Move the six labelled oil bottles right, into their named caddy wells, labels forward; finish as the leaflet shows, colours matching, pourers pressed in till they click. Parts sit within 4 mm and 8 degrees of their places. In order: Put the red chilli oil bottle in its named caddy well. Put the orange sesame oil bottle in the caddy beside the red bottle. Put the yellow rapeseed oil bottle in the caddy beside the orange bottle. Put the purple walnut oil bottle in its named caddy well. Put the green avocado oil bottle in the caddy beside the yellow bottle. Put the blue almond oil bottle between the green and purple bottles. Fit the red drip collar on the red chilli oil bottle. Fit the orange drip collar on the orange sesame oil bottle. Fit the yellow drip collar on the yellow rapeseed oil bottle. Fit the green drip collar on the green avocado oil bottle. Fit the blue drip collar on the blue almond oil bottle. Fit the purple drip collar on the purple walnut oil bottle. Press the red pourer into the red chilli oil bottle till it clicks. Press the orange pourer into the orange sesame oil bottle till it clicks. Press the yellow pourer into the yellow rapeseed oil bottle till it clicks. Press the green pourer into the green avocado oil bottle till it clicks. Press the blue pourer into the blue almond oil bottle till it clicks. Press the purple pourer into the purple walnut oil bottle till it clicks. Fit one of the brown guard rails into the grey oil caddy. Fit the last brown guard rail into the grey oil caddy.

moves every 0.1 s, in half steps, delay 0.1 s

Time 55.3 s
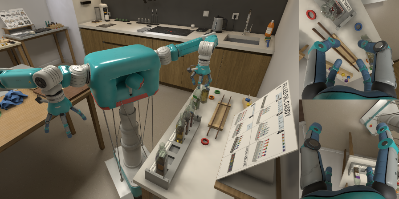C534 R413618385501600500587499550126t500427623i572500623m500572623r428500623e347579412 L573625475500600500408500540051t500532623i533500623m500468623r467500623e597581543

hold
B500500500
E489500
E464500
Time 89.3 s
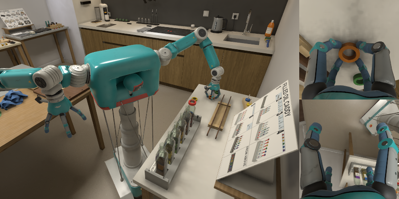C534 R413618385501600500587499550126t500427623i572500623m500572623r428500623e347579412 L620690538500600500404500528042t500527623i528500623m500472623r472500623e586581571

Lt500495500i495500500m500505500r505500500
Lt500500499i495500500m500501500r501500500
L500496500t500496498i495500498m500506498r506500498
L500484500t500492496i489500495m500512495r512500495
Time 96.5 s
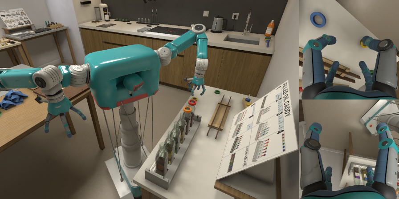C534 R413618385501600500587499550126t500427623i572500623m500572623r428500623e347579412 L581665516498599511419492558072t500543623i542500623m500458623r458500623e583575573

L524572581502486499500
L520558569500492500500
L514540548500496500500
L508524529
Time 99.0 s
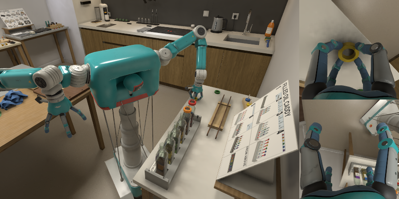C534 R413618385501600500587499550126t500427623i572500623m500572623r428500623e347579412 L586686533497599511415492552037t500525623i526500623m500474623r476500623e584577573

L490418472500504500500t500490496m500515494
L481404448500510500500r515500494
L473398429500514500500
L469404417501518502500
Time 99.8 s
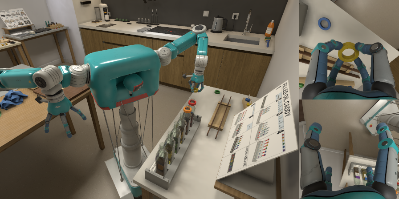C534 R413618385501600500587499550126t500427623i572500623m500572623r428500623e347579412 L574649501500599512431492571037t500524623i526500623m500474623r476500623e590579564

L458430395500526500500e548512376
L456436392500526500500e538508366
L451444390500528500500e523506357
L450452388500528500500
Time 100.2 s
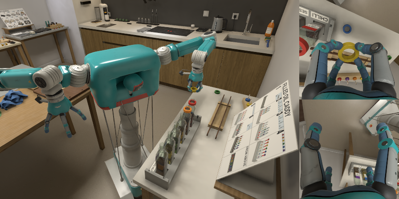C534 R413618385501600500587499550126t500427623i572500623m500572623r428500623e346579412 L565635478502599512446491584037t500524623i526500623m500474623r476500623e598581535

L448462385499528498500
L444476383499526498500
L442488382500526500500
L444500381498522501500e452508371
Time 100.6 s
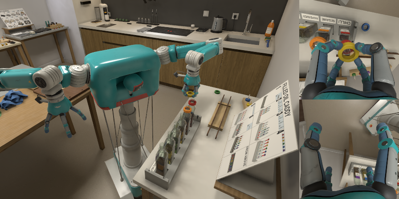C534 R413618385501600500587499550126t500427623i572500623m500572623r428500623e347579412 L553629452505599512464491593037t500524623i526500623m500474623r476500623e593582504

L445508382498518501500e445508385
L451514393497512500500e443510402
L461516411497508500500e447510422
L474512439
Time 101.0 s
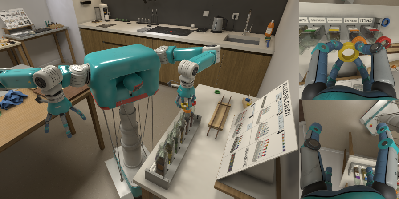C534 R413618385501600500587499550126t500427623i572500623m500572623r428500623e346579412 L542632429505599511474491596037t500524623i526500623m500474623r476500623e581584482

L485506463
L493500485
L497498497
hold
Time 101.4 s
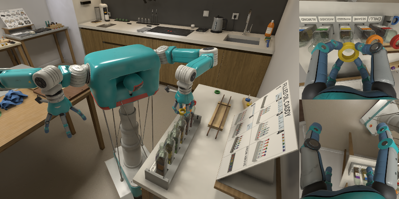C534 R413618385501600500587499550126t500427623i572500623m500572623r428500623e346579412 L540634424506599510474492596037t500524623i526500623m500474623r476500623e578585478

hold
hold
hold
L500498503
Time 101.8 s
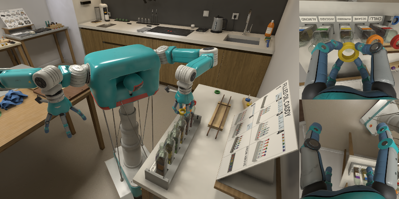C534 R413618385501600500587499550126t500427623i572500623m500572623r428500623e346579412 L540634424505599510474492596037t500524623i526500623m500474623r476500623e578585478

hold
hold
L499500506
L501502507
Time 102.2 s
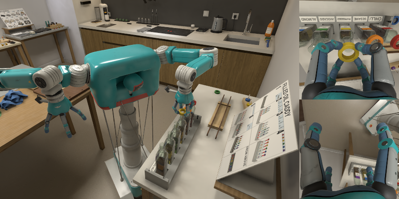C534 R413618385501600500587499550126t500427623i572500623m500572623r428500623e347579412 L540634424505599510474492596037t500524623i526500623m500474623r476500623e578585479

L499506506
L500510503
L498518501
L498524501
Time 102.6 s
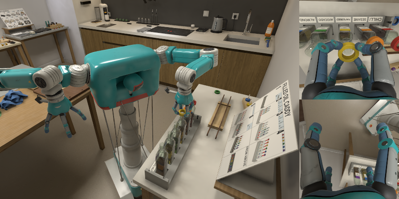C534 R413618385501600500587499550126t500427623i572500623m500572623r428500623e346579412 L541637424506599510474492596037t500524623i526500623m500474623r476500623e579586479

L498526501
L500524500
L501520502
L500514503
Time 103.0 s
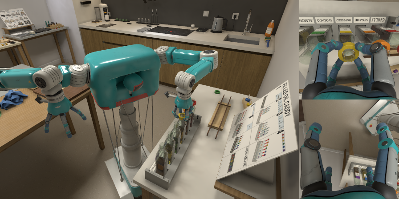C534 R413618385501600500587499550126t500427623i572500623m500572623r428500623e346579412 L541643424506599510474492596037t500524623i526500623m500474623r476500623e579589478

hold
L498500501
hold
hold
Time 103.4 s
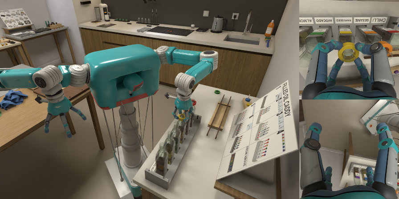C534 R413618385501600500587499550126t500427623i572500623m500572623r428500623e346579412 L541643424506599510474492596037t500524623i526500623m500474623r476500623e580590479

L500496500t500495498i492500497m500508497r507500497
L500494500t500499500i499500500m500501500r501500500
L498492501t500501500i501500500m500499500r499500500
L498490501t500503500i503500500m500497500r498500500
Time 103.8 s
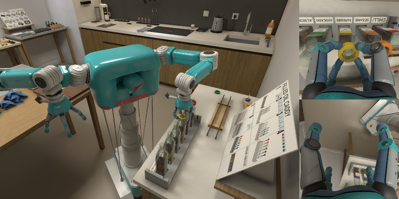C534 R413618385501600500587499550126t500427623i572500623m500572623r428500623e346579412 L541643424506599510474492596040t500526623i527500623m500473623r474500623e579590478

L498480501t500504500i504500500m500497500r496500500
L500466503t500509500i508500500m500492500r491500500
L501442504t500515500i515500500m500486500r484500500
L506420511i512500500
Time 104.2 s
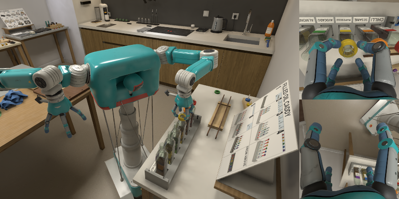C534 R413618385501600500587499550126t500427623i572500623m500572623r428500623e347579412 L541636425505599510474492596056t500535623i534500623m500466623r467500623e579586479

L524414532500498500500e513444535
L542422558500494500500e529436564
L560442583500488500500
L571466600498482501500
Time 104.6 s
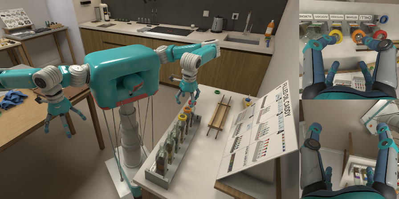C534 R413618385501600500587499550126t500427623i572500623m500572623r428500623e347579412 L549620436505599510470492595071t500542623i542500623m500458623r458500623e585575492

L576494606498478501500
L574514607498474501500
L572528604498470501500
L569538601498466501500e522510629
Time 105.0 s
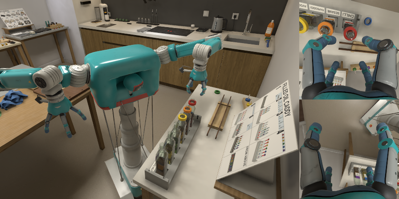C534 R413618385501600500587499550126t500427623i572500623m500572623r428500623e347579412 L566622458502600508452494588072t500542623i542500623m500458623r457500623e596577519

L567546598498464501500e510508629
L566550596498466501500e499514625
L567552595497466500500
L566554593497466500500
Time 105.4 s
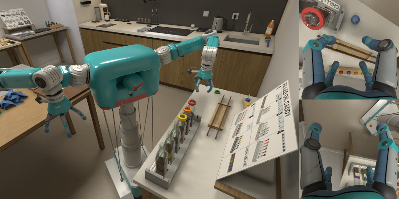C534 R413618385501600500587499550126t500427623i572500623m500572623r428500623e347579412 L580633479500600507431495572072t500542623i542500623m500458623r457500623e596579547

L565554592497466500500
L565554592497466500500
L567554592497466500500
L569554591497466500500
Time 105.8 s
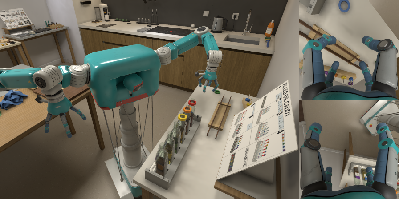C534 R413618385501600500587499550126t500427623i572500623m500572623r428500623e347579412 L595646499498600504415496552072t500542623i542500623m500458623r457500623e587577568

L569552591497466497500
L570550592497466497500
L570550592497466500500
L569552594497466500500e482498522
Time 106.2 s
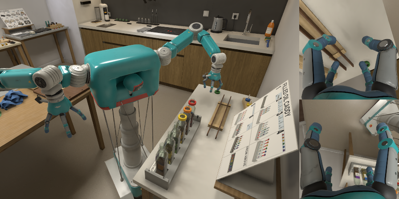C534 R413618385501600500587499550126t500427623i572500623m500572623r428500623e347579412 L610658520498600502404498529072t500542623i542500623m500458623r457500623e580574577

L569552594497470497500
L570552595497474497500
L570554598499476498500
L569556594499482498500
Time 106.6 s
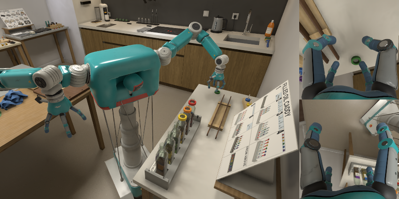C534 R413618385501600500587499550126t500427623i572500623m500572623r428500623e346579412 L626670541499600500400499509072t500542623i542500623m500458623r457500623e579575578

L563550583499488498500
L551540572
L536528551502498499500
L521518532502498499500
